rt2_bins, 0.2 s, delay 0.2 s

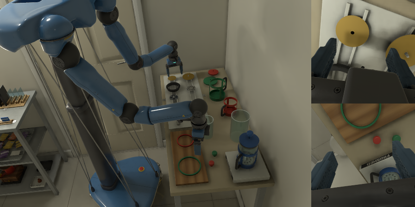R 606 -197 193, 0 0 -100, 0 100 0, 94. L 313 574 55, 1 0 -100, 91 43 1, 88. Base. Camera 741 -1016 1136, -28 72 -63, 96 26 -12

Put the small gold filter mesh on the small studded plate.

0 128 128 128 128 128 128 0 127 128 128 128 127 129 29 128 128 128
